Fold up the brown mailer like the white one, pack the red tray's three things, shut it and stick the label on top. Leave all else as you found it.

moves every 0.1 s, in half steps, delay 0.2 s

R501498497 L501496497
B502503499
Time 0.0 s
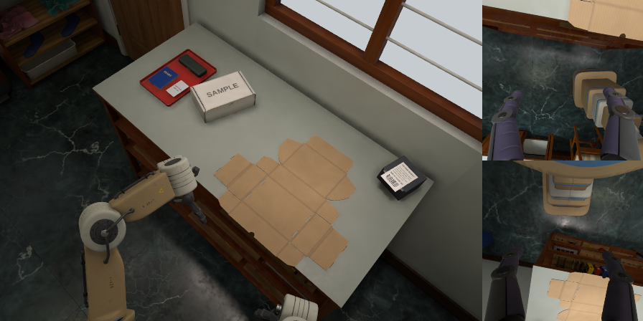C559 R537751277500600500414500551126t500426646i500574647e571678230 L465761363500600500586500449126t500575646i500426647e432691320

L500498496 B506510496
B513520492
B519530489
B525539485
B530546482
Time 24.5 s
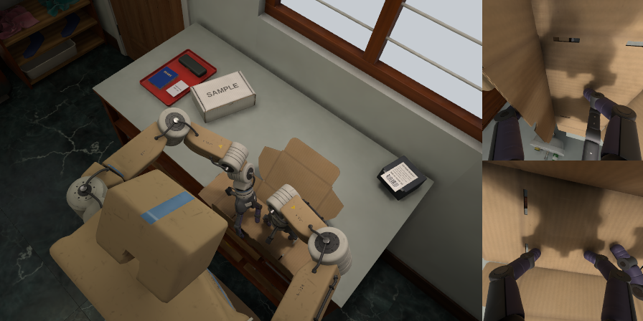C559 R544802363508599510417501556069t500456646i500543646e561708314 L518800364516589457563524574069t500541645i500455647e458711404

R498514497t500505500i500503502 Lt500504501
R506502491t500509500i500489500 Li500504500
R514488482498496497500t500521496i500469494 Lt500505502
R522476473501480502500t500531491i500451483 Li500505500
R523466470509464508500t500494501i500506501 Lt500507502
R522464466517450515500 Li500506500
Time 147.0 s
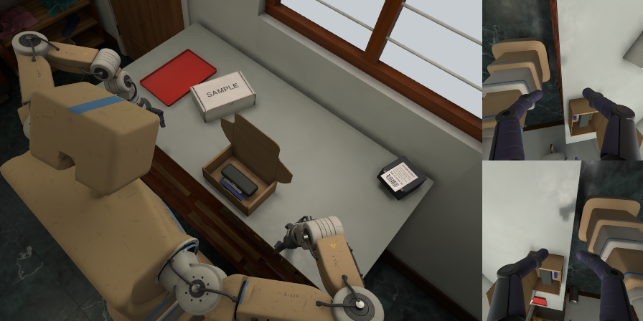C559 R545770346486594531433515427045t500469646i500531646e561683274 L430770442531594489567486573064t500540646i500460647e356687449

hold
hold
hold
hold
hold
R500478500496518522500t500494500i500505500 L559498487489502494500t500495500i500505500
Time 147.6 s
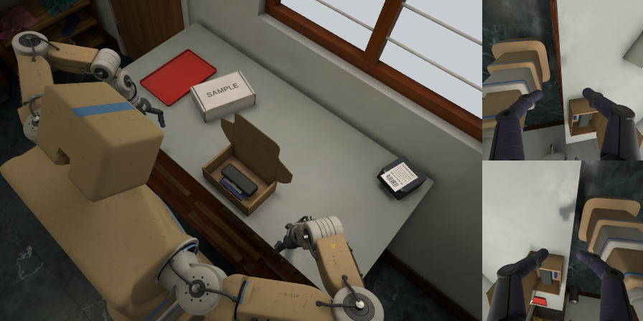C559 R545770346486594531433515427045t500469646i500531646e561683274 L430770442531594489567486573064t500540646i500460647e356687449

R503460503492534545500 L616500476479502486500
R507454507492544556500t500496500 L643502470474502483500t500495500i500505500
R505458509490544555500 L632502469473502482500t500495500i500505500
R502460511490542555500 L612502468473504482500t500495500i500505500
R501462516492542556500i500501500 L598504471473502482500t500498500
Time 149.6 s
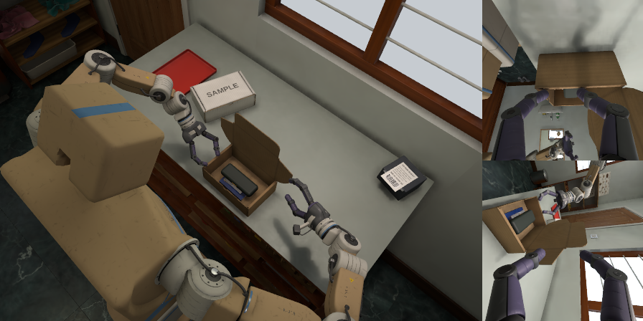C559 R547747377451516586516405527055t500464646i500536646e557709267 L482785424552570451569500573045t500531646i500469646e396706453

R495502572496498522500
R495506589500478508500 Li500500501
R491508594499468501500
R491504565499476499500
R495498524 Lt500502500
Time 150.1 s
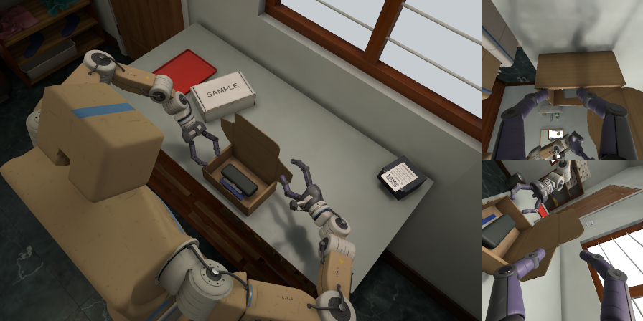C559 R546749396445510583534412533055t500464646i500536646e558717288 L482785424552570451568500573045t500530646i500469647e396706453

hold
Li500501500
Lt500502500
hold
R500500500
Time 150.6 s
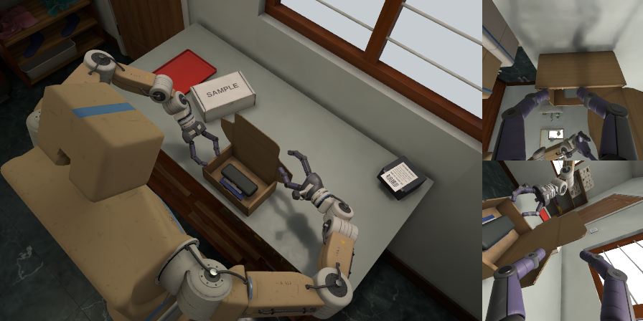C559 R545749400442510581532412534055t500464646i500536646e558716293 L482785424552570451569500573045t500531646i500470646e396706453

Lt500502501
hold
hold
R474498521503500497500
R451498544504500496500
R445498550506498495500 Li500500501
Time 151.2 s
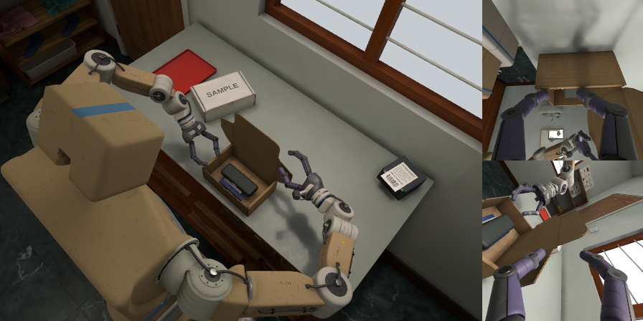C559 R544749401442510581531411534055t500464646i500536646e557717294 L482785424552570451569500573045t500531646i500470646e396706453

R459498535507498493500
R475500517516498485500
R487502504528500474500
R489502494540502464500
R488504487547506457500
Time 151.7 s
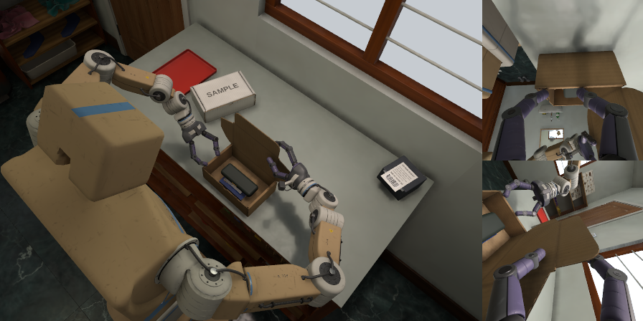C559 R535750409442507581520405522055t500464646i500536646e555720299 L481785424552570451569500573045t500531646i500470647e396706453

R485508484550508454500e491522487 Lt500503500
R484514482552510453500
R485526484550510454500
R488534487546510461500t500497500
R492544491535510470500t500494501
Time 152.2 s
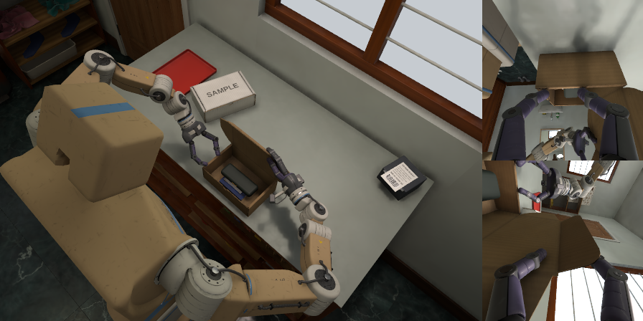C559 R532752405447493584483403481052t500468645i500537646e552727296 L481785424552570451569500573045t500532646i500470647e396706453

R495548494524510481500t500492501i500496500 L497504500t500501501
R497546497t500490501i500494500 Lt500500501
R499536499t500490501i500491500 Li500498500
R500520500500502500500t500503500i500492499
R500510500t500513498i500482497
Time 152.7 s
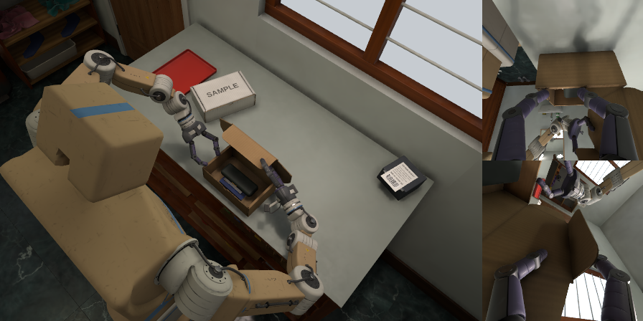C559 R531762404450484585468412465059t500466645i500542647e545736299 L482785424552570451569500573045t500532646i500470647e396706453

Rt500521495i500469493 Lt500501500
Rt500493501i500494500
hold
R500498497i500505501
R499480499 Lt500501500
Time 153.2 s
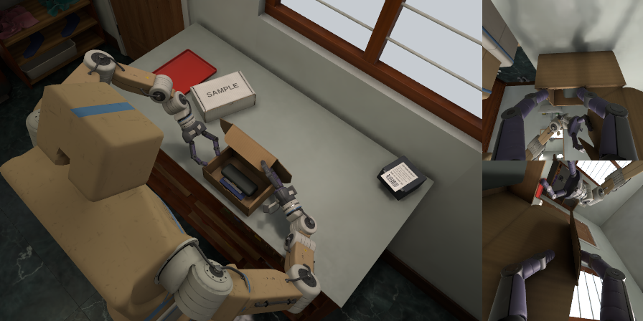C559 R531763404451484586468412465051t500469645i500536647e545737299 L482785424552570451568500573046t500531646i500469646e396706453

R500462500497498500500t500496501
R503450503488494508500t500497500i500496499
R507450505474492519500i500495500
R513458499463494531500i500496500
R525466488460496536500t500501500i500498500 L494500500i500500501
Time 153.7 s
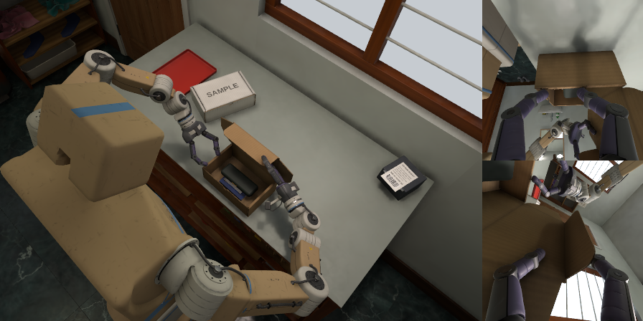C559 R531755405449489585474407472057t500463646i500537647e550730296 L482785424552570451569500573046t500531646i500469646e396706453

R550480457473498524500i500501500 L491482502
R575490431i500501500 L483458511
R587496415499498499500 L457436533t500499500
R577498421503496492500 L437430555500498500500
R555496447507490469500 L454426574500494494500i500500499
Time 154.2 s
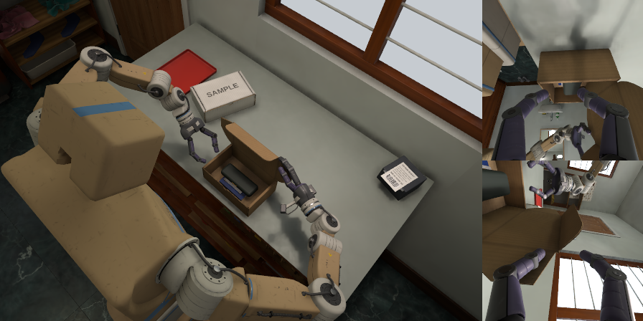C559 R546751393449497586491401491055t500463646i500536647e555722285 L478778427552571452568500573046t500532646i500469647e391702454

R525496477512482445500 L491424582501488486500
R512496495514478433500 L528426596502484482500
R507498496515478430500 L549434601502484482500
R506498495515478430500 L555462569502486485500
R503500494515478430500 L546498523502490487500
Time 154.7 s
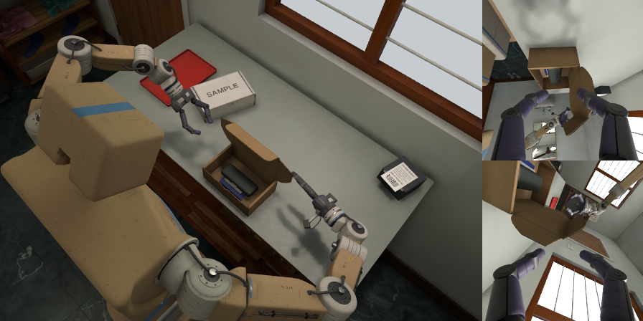C559 R554751386439514578451416477055t500463646i500536647e560711287 L478760450564565459560492580045t500531646i500469646e383694455

R500502494513478431500e513426526 L524510497502494493500
R499502496513478428500
R500504497513478431500 L497498497
R500508497513478431500e501448504
R497510497513480431500e501464499 Le504498499
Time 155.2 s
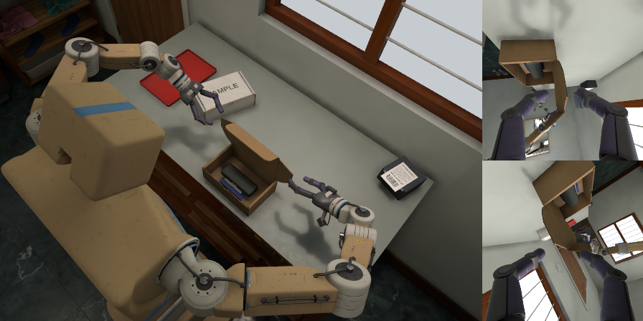C559 R555753385443542570418462456055t500463646i500536647e563693292 L484760454569562462556488582045t500531646i500469646e386697455

R494512500513480434500e502474493
R488518511510482445500e500492508
R481528523506488462500
R483522520
R491506508502498493500
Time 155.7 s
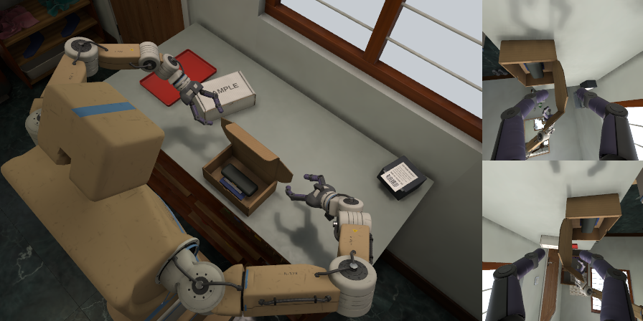C559 R554759387458561568419509442055t500463646i500536647e563688292 L484760453569562462555488582045t500531646i500469646e386697455

hold
R499496496500500500500
hold
hold
R491510514t500505500i500495500 L515510492t500495500i500504500
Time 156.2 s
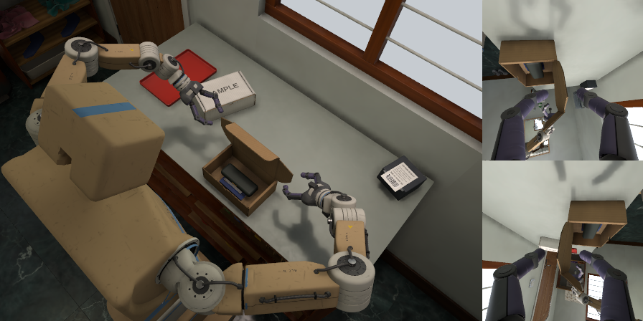C559 R554760388459561568420512441055t500463646i500536647e563688292 L484760454569562462555488582045t500531646i500469646e386697455

R483522526 L528520486
R482524530499502501500t500505500i500495500 L532524484499500501500t500495500i500505500
R485520525t500505500i500495500 L526520487t500495500i500504500
R485514519t500505500i500495500 L519516485t500495500i500504500
R488512514t500505500i500495500 L513512488t500495500i500504500
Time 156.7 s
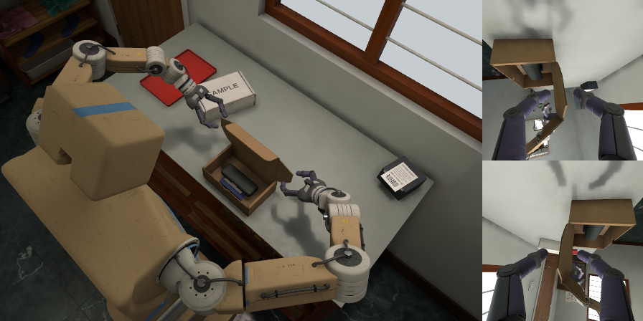C559 R551765394459562567420510441044t500470646i500530647e562691299 L490765451569562462556489582034t500525646i500474646e392700455

Rt500505500i500495500 L508506490t500495500i500504500
Rt500505500i500495500 Lt500495500i500504500
Rt500505500i500495500 L499496499t500495500i500504500
Rt500505500i500495500 Lt500495500i500504500
Rt500505500i500495500 Lt500495500i500504500
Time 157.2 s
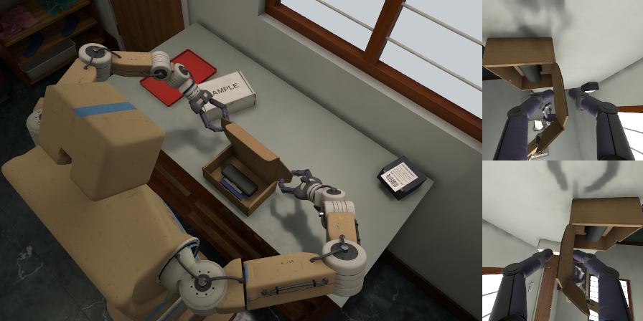C559 R549767396459562567419511442028t500478646i500523647e562693301 L493767450569562462556489582020t500516646i500480646e394701454

Rt500505500i500495500 Lt500495500i500504500
Rt500505500i500495500 Lt500495500i500504500
Rt500505500i500495500 Lt500495500i500504500
Rt500505500i500495500 Lt500495500i500504500
Rt500505500i500495500 Lt500496500i500504500
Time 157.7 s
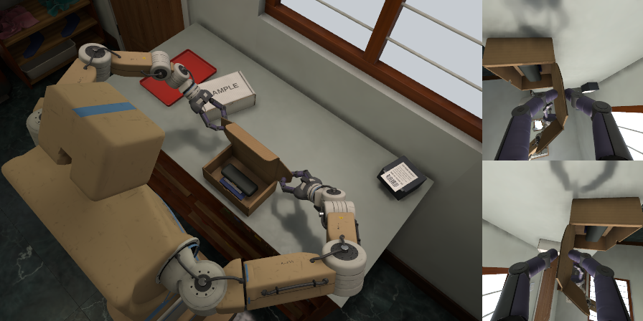C559 R549767396459562567419511442013t500486646i500515647e562693301 L493767450569562462556489582007t500509646i500486646e394701454

Rt500505500i500495500 Lt500499500i500504501
Rt500505500i500494500 Li500502500
Rt500505500i500494500 Lt500492496i500510495
Rt500501499i500498499 Lt500484492i500519490
Rt500507496i500488494 Lt500480488i500526485
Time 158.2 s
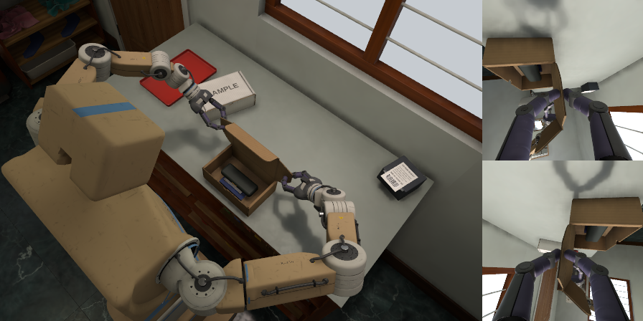C559 R549767396459562567419511442001t500492647i500509648e562693301 L492767450569562462556489582000t500506646i500489646e394701454

R494498497500504500500t500514492i500478488 L497498497500496500500t500481489
R489498491500520503500t500519489i500472483 L492498488497480500500t500482490
R480498483500538506500i500474485 L485498478494460500500e446512500
R473496482501548507500t500518490 L482496471493450498500
R470496484501550507500 L484496468493448498500
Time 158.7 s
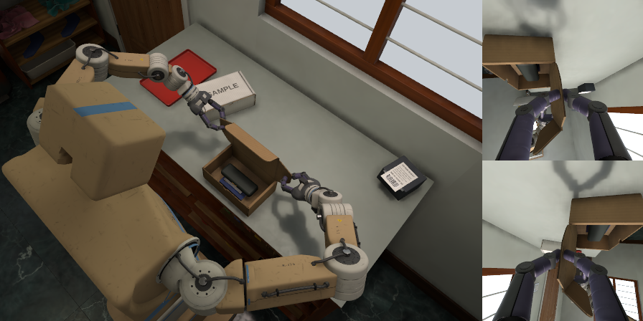C559 R548767395468561572412509453000t500493645i500507646e562693296 L491767448573561471544491589000t500504645i500490645e388702454

R471496489501546510500 L490496468490452498500
R469496493502544511500 L494496467487454498500
R468498497502540514500 L497498467487458498500
R466498498502540514500 L500498465486460497500
R467498503502538514500 L503498465485462495500
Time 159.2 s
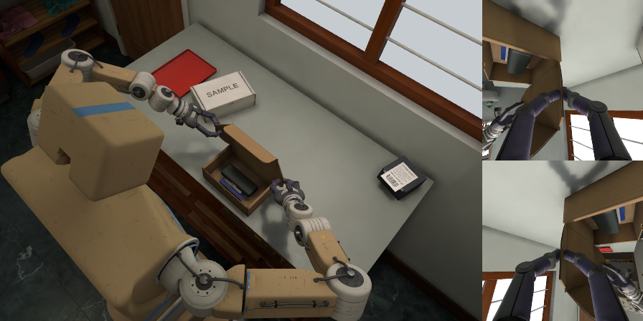C559 R542767392494559580400501492000t500494645i500507646e562698289 L489767442580560499502499600000t500504645i500491645e379707453

R467496506505538514500e496520531 L507496466485462495500
R467498508506538516500 L509498468486460494500
R468498510506538516500 L511498468486460494500
R470498511506538516500 L514498468485460492500
R471498516508538515500 L517496471485462492500e550534487
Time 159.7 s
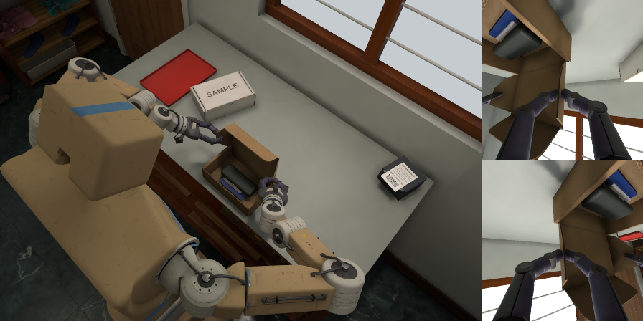C559 R535767393515557581404487526000t500494645i500507646e561704295 L490767436579558520468512594000t500503645i500490646e384715451

R472498517509540513500 L521498473486460488500e555538483
R475498517511536512500t500516492i500473484 L521498475488464487500e555534480
R481498512508522509500 L514498482492476491500i500527484
hold
hold
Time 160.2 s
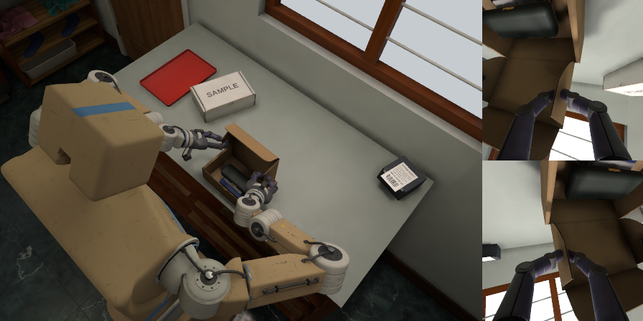C559 R531767396533555577419475552000t500495644i500508647e557712307 L493767431574555538442525577000t500503645i500489646e395723447

R494498503501500499500
hold
Lt500484492i500528484
hold
R496498501 Le495518491
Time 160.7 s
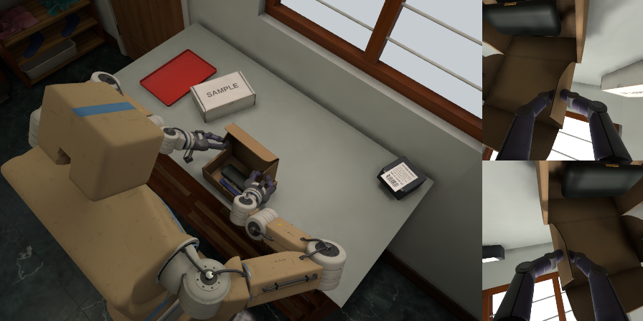C559 R531767396534554577419475553000t500495644i500508647e557712308 L494767431574555539441525577000t500503645i500489646e396723447

Le481544476
Le472564463
Ri500472483 Le472570452
Le476572447
Le479572438
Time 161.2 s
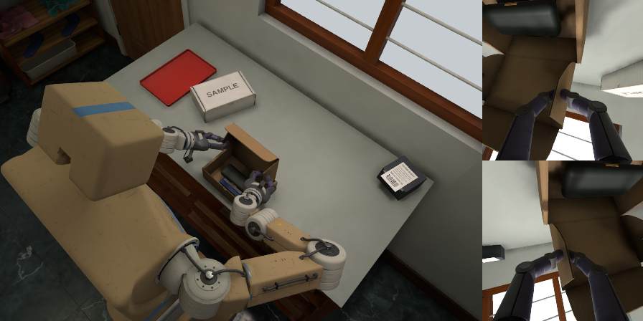C559 R531767396534554577419475553000t500495644i500508647e557712308 L494767431574555538441526577000t500503645i500489647e391734441

Le483570431
Le489564426
Le494562416
Lt500485492i500529483e500556411
Le506552403
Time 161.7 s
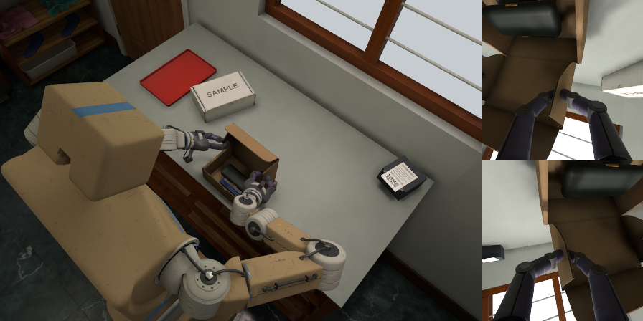C559 R531767396534554577419475553000t500495644i500508647e557712308 L494767431574555538442526577000t500503645i500489647e386751423

Le512544403
Re495532480 Le511526435
Rt500515493i500471482e486562461
Re478574455
Re471574459
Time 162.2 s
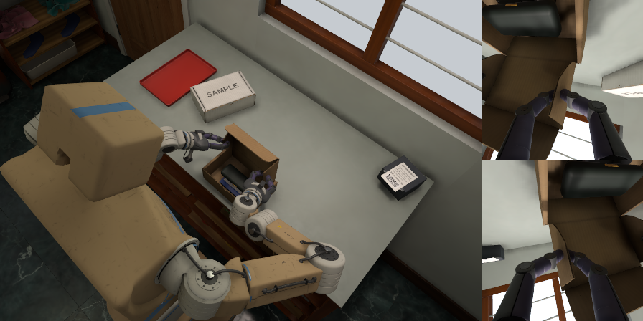C559 R531767396534555577419475553000t500495644i500508647e555718304 L494767431574555538442526577000t500503645i500489647e387759406

Re465572462
Re458572466
Re451572467
R496496504e443572471
Re436570474
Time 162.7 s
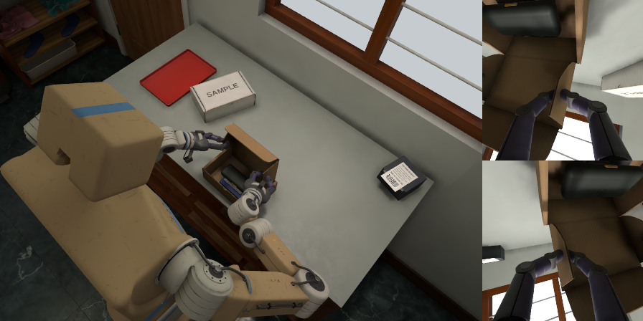C559 R531768396533555577419475553000t500495645i500508647e546736294 L494767431574555538442526577000t500503645i500489647e387759406

Re427566477 Lt500486493i500529482
Re419564482
Re393574484
Re383570488
R493502498504498496500e418540491 L498500491504502496500
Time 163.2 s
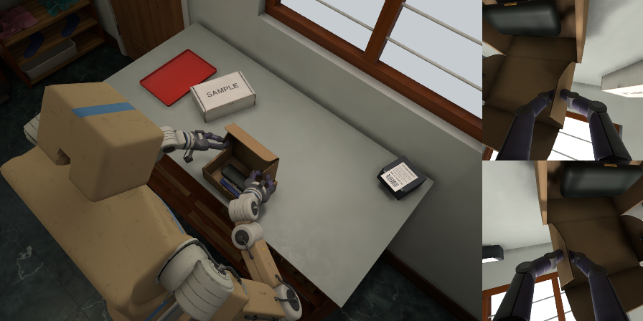C559 R530767396533555577419475553000t500495645i500508647e527752289 L494767431574555538442526577000t500503645i500489647e387759406

R486510491509496495500e457520480 L494508484508502490500
R482514486512494492500e487506468 L487514480511502485500e465500497
R481518482515494489500e493502463 L483518478512502484500
R481520482513496488500e489502464 L484520479512504484500
R482522484515496487500 L484522482512506486500
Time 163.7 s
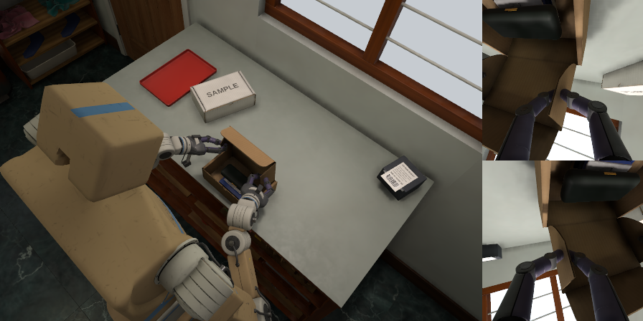C559 R528770394533548581417475549000t500495645i500508647e517758282 L491770428579547541444526579000t500503645i500489647e381759405

R482524486515496487500 L485524484513506488500i500530481
R484526485515494487500 L485526484515506489500
R486528488515494487500 L488526487515506489500
R486530488515494487500t500514493i500470481 L488528487515508489500
R488530490513494488500 L489530488515508489500
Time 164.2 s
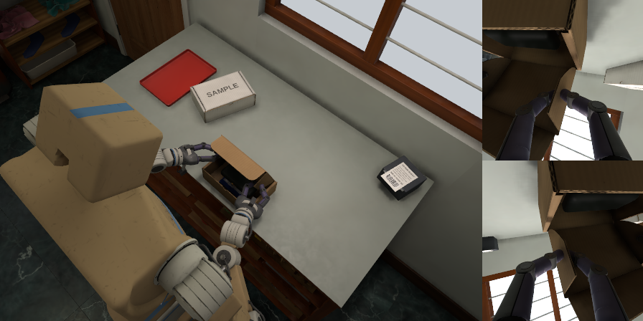C559 R525775390535534587412479543000t500495645i500508647e514758274 L487775425585533542450522584000t500503645i500489646e372759402

R489532491512494486500 L489532491516508491500
R490526492509496489500 L493524493513506494500
L497512494
R494504500501498499500 L500504497501502499500
hold
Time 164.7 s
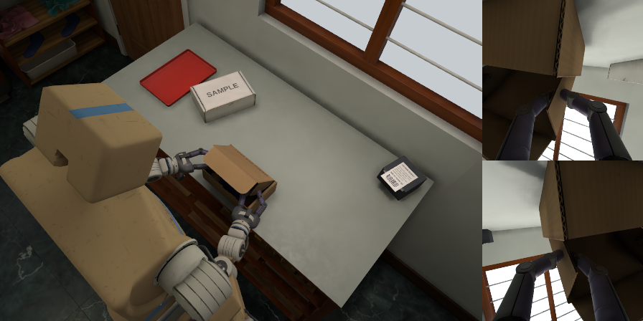C559 R524781388535523591410483539000t500495645i500508647e512758271 L485781423588523541455517588000t500503645i500489646e368758401

hold
L499496499503506506500t500490496i500524487
L496494498507510510500t500497499i500509497
L490494492517510509500t500501500i500499500
L485494484522510507500t500503500i500497500
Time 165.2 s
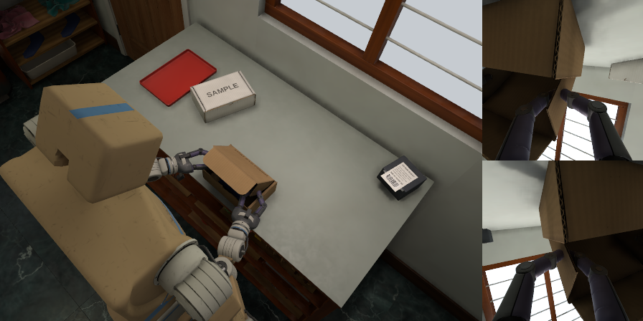C559 R524781388535522591409483539000t500495645i500508647e512757271 L485781423589525539457513589000t500504646i500489647e367757404

L473496473515520502500t500504499i500495499
L460494471500534500500t500519499i500483499
L451488494490548507500t500530499i500474500
Rt500513494i500470480 L447478522488558514500t500532498i500481500
L450464540490566522500t500515500
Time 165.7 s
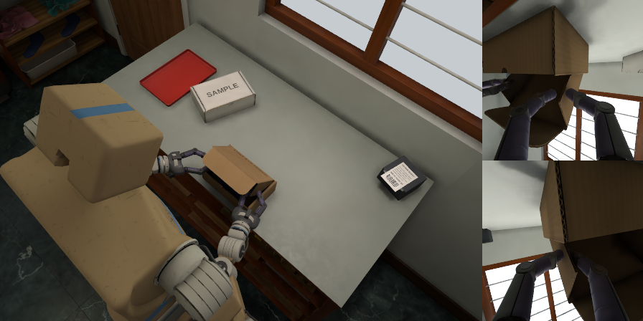C559 R523781388535522591409483539000t500495645i500508647e512757271 L478780418595526519479506598035t500525646i500473647e357749415

L459450541493566531500t500502501
L476424533501562540500
L492404527509558546500
L502406520513556547500
L512416513515554549500
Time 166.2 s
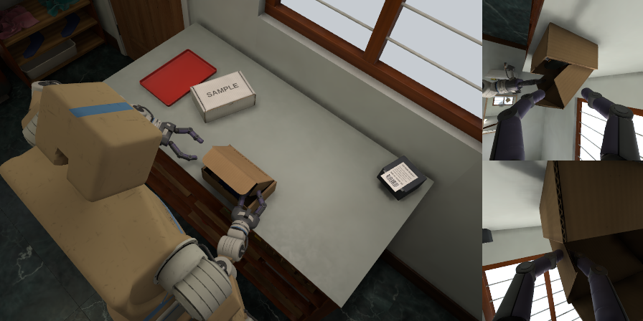C559 R523781388535522591409483539000t500495645i500508647e511757270 L469766425581551470529510595058t500538646i500463646e358720443

L545434486514550545500e677434555
L581452456512546540500e702418532
L611470431511542536500e721402502
L617484426513536532500e711390464
L597512431513522518500e652434450
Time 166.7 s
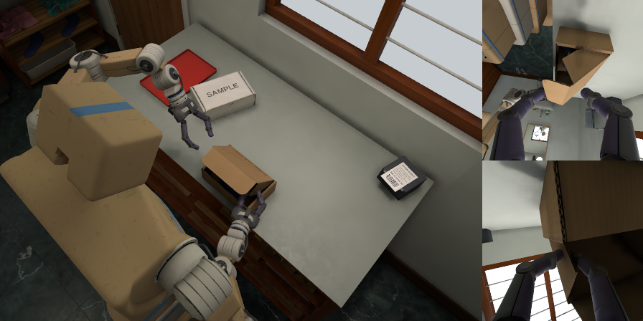C559 R523781388535522591409483539000t500495645i500508647e511757270 L482753419540578451561517577058t500538646i500463646e401701453

L568536441514508501500e584490461
L535546458513500491500e533524483
L514540477513498488500
L503530489513498488500
Ri500469479 L500522494513500488500
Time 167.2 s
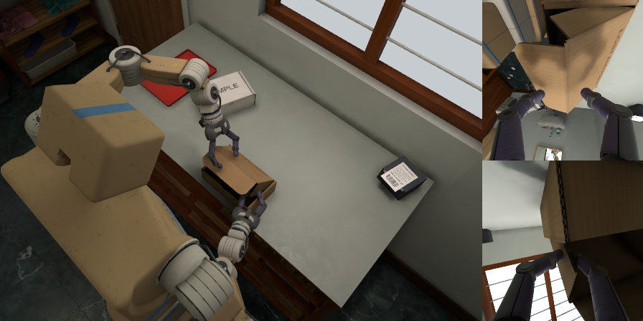C559 R523781388535522591409483539000t500494645i500508647e511758270 L498761407532585457568511572058t500538646i500463646e423696446

L499514496509500492500
hold
L497498500
hold
Rt500510496i500476486 L496500498503500497500t500494500
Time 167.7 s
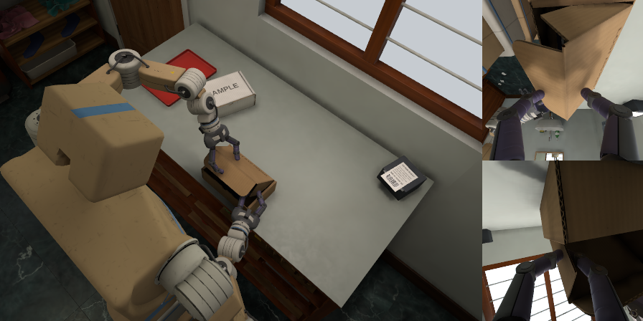C559 R523781388535522591409483539000t500494645i500508646e511758270 L499764406536585462568503573059t500538646i500463646e421698446

R499498496496492496500t500503499i500491496 L493508495515498487500t500496500i500505500
R501496489492488491500t500499500i500501500 L490514492527498476500t500495499i500509499
R496496484492488483500t500497500i500503500 L492514494531498472500
R487496482495488477500t500496499i500505499 L496512498528500472500
R479496471498480486500t500489499i500510499 L497512500528500472500
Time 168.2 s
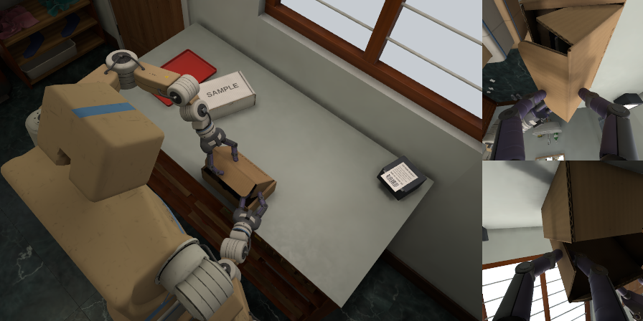C559 R523781386531524592406490534002t500491646i500510647e515756268 L498766406548584475567483573049t500533646i500468646e417701448

R478494461499468501500t500488500 L499510501527500470500
R494488454492454510500t500493501i500506501 L501508501525502471500
R513478455485444511500i500502501 L501510501523502471500
R537468455480440508500 L497514500520502474500
R554462456477438502500t500501500 L490520495517502477500
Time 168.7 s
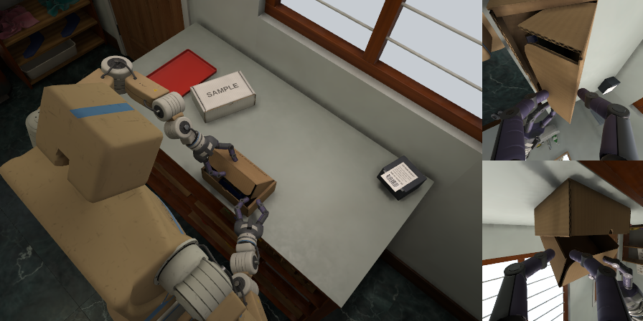C559 R520779377501528596400493503023t500480646i500519647e533741258 L499769406568573492559452565045t500532645i500470645e410709449

R565462465475440485500 L488524492515504478500
R569464480479442468500 L488524490515504478500t500494500i500506500
R572464499482444460500 L489524491515504478500
R572464510485448462500 L489526494514506479500t500493499i500507499
R548474511490468477500 L490526495511506482500t500492499i500509499e470540482
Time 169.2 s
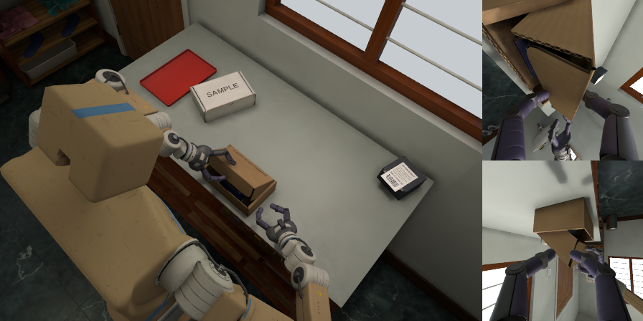C559 R535772370463550579411506455022t500481646i500519647e552718262 L497774404580560499550434555045t500532646i500471646e399723446

R520484507496486490500 L490524495509504486500t500491499i500511498e480532483
L492514497506500492500t500491498i500512497e489520488
L496506498503500494500t500490498i500513497
L499500501t500488497i500513497
Lt500487497i500513497
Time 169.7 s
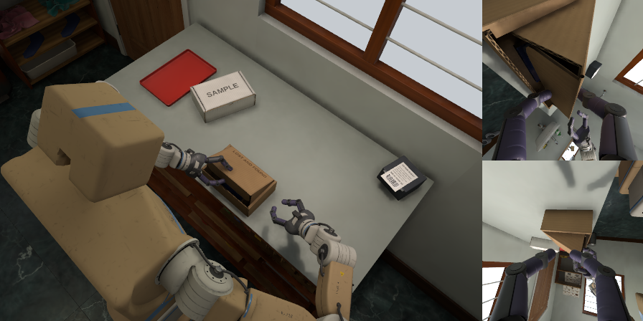C559 R541769371458557571419512442022t500481646i500519647e556715269 L496778403585552500545426550036t500528646i500476645e394730443

Lt500487496i500514496
Lt500488497
Lt500492498i500507498
R494496500 Lt500495499i500503500
Lt500497499i500501500
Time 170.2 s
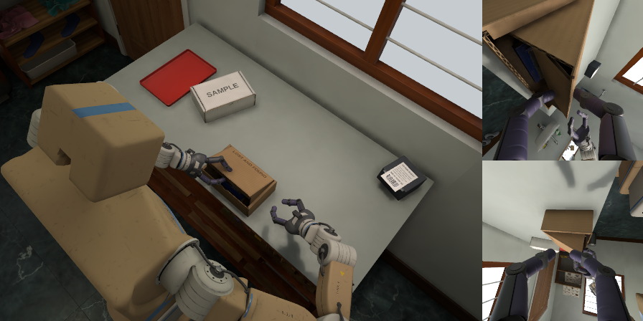C559 R541769371458557571419512442022t500481646i500519647e556715269 L496779403585552500545426550026t500523645i500481645e394730443

Lt500498500i500499501
Li500499501
Lt500498500i500499501
Lt500499499i500499500
hold
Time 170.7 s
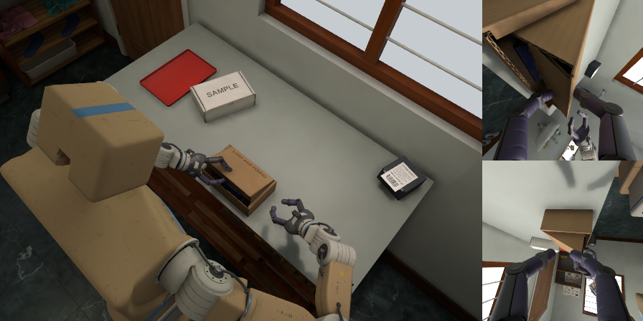C559 R541769371458557571419512442022t500481646i500519647e556715269 L495779403585552500545426550030t500524646i500478646e394730443

hold
Lt500499500
Li500501500
L499498496494498508500
L498498491482494527500
